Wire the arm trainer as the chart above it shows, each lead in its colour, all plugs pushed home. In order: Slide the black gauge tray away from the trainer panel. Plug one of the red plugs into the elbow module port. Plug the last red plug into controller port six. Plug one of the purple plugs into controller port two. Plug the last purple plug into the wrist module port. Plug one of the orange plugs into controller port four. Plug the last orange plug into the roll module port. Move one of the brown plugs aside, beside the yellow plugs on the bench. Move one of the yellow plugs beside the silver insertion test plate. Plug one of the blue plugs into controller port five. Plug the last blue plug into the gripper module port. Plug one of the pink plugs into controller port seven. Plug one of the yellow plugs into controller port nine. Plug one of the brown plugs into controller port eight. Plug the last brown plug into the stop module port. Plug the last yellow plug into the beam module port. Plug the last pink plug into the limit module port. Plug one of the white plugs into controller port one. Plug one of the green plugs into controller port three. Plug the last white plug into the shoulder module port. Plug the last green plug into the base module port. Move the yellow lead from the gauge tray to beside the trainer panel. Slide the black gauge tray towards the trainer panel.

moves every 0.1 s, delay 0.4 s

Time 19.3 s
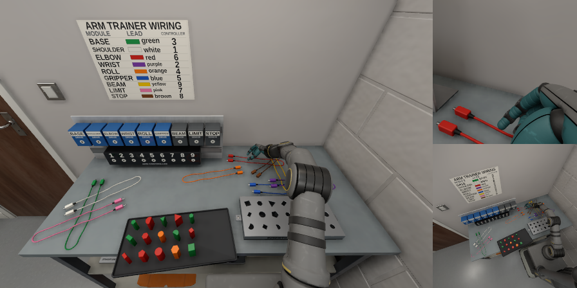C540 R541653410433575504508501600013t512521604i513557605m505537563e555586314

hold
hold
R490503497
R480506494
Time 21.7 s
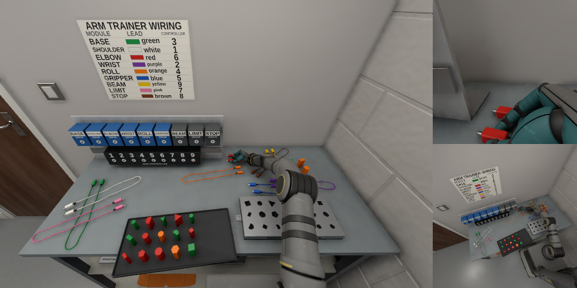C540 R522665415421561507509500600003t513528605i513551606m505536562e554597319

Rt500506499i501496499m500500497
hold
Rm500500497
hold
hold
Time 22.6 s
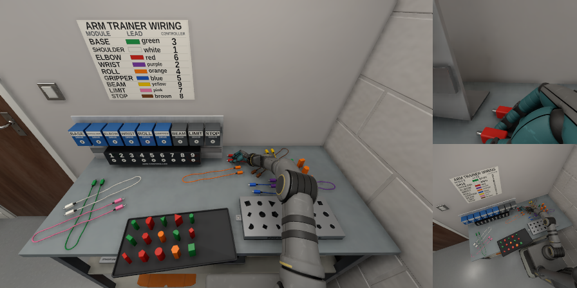C540 R522665415421561507509500600002t514528605i514550606m505537557e554597319

hold
Rt500507498i501494498
Rt500506498i501495498
R500494499t500508497i501493497m500501499
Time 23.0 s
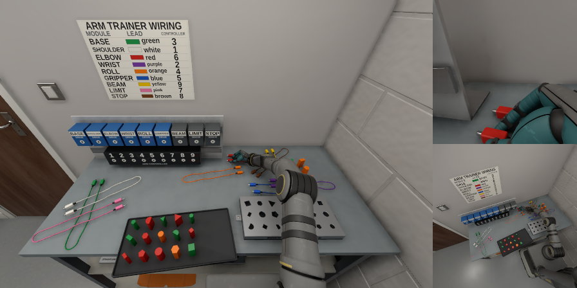C540 R522665415421561507509500600002t514528605i513550605m505537555e554597319

R501483498m500501498
R502467494500497502500t500508498i501491498
R504454488501492505500t500508498
R506449480500487509500m500500499
R507449475500484512500t501510497i502491497
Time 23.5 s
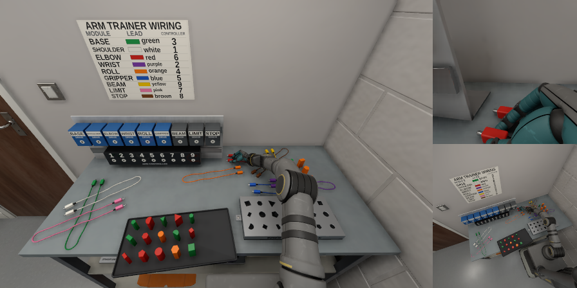C540 R522664414421561507509500600002t513529604i513550605m505538554e554596318

R506450470499483513500t501512496i502489496
R505449468498484514500t501513496i502487495
R504446468498485514500t501515495i502485494e506481487
R503445468498487513500t502517493i503484493
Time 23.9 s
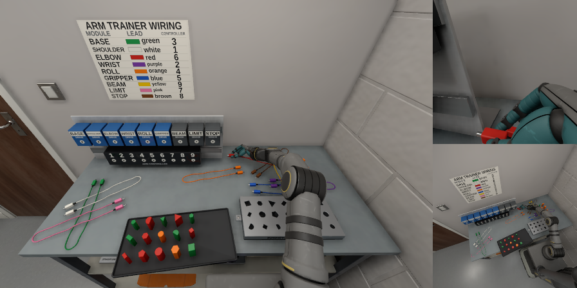C540 R523651410418557500500500600002t513529604i513550606m505538553e555590316

R502444469497489512500t502519492i503482492
R501443469497490511500t502519493
R501443469497491511500t502518493
R501443469497493511500t505517494i496482492
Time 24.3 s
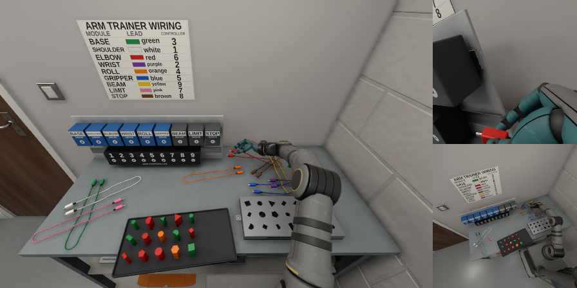C540 R524631398411542483482500598002t513529604i513549605m505538553e558582310

R499443470497495510500t505516494i494485493
R494442472497498509500
R486444474498502508500i501481492
R476447475498506508500t506515495i500484493
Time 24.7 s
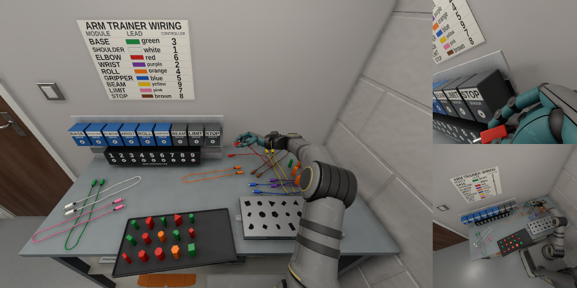C540 R524615389409532475473500596000t509532603i522547605m505538553e559576305

R467451477498510507500t505509497i498490496
R461455480498512506500t505507498i498492497
R460462483499513504500
R465470487499512503500t503509497
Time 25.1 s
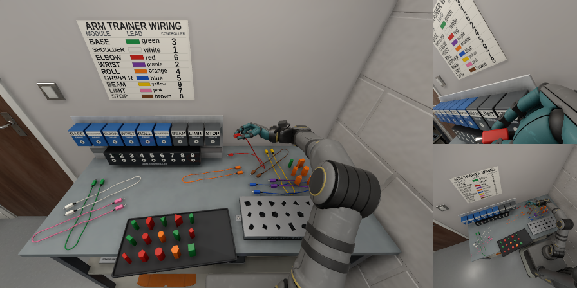C540 R520594379406521474473500596000t508531604i516549606m505538553e556564293

R475480491500509502500t501509497
hold
hold
hold
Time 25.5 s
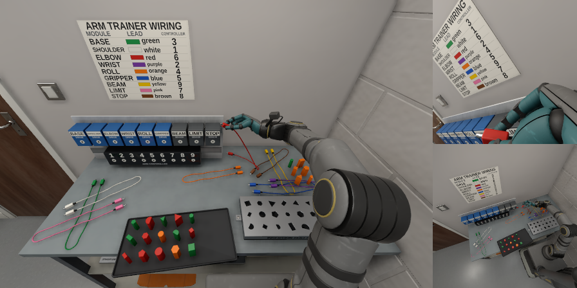C540 R508580374402515487487500599002t511529604i513549605m505538553e547555279

Rt500509497i502491497
hold
hold
hold
